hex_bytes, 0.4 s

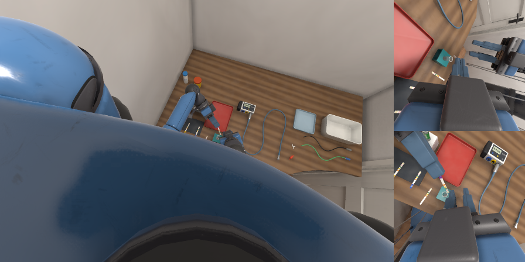R 166 748 230, 6 79 61, 93 -26 25, 20. L 109 752 283, 58 57 -58, 3 -73 -68, 0. Camera 897, 0 95 31, 100 0 0

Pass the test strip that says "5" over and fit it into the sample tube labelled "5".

6DF93F6DD800800800C9A54F8EB649B8E7AA77CFF8
